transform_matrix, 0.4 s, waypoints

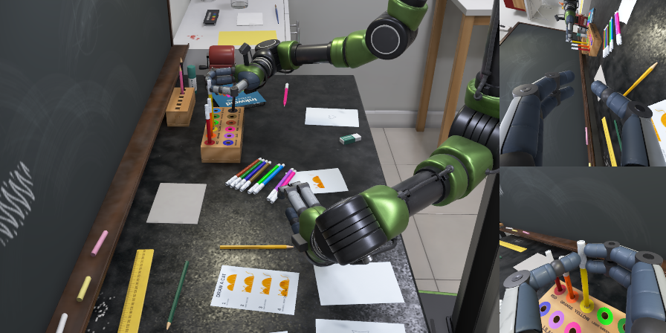R 616 -191 160, 79 61 -6, 62 -79 0, 4, tips 0 -11 130, 12 10 130, -12 10 130. L 376 262 157, 46 -87 -15, -13 10 -99, 22, tips 0 20 146, 12 -19 147, -12 -18 146. Base. Camera 326 1044 734, 13 -83 -54, -99 -14 -2
right matrix: 0.043 0.615 0.787 0.616 0.039 -0.788 0.614 -0.191 0.998 0.004 -0.057 0.160; gripper: 0.004; thumb: 0.000 -0.011 0.130; index: 0.012 0.010 0.130; middle: -0.012 0.010 0.130
left matrix: -0.876 -0.135 0.463 0.376 -0.477 0.099 -0.873 0.262 0.072 -0.986 -0.151 0.157; gripper: 0.022; thumb: 0.000 0.020 0.146; index: 0.012 -0.019 0.147; middle: -0.012 -0.018 0.146
base: 0.000 0.000 0.000

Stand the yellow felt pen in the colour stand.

right matrix: -0.038 0.613 0.789 0.607 0.031 -0.788 0.614 -0.191 0.999 0.048 0.011 0.159; gripper: 0.000; thumb: 0.000 -0.009 0.128; index: 0.012 0.008 0.128; middle: -0.012 0.008 0.129
left matrix: -0.876 -0.135 0.463 0.377 -0.477 0.100 -0.873 0.262 0.072 -0.986 -0.152 0.157; thumb: 0.000 0.019 0.146; middle: -0.012 -0.019 0.146
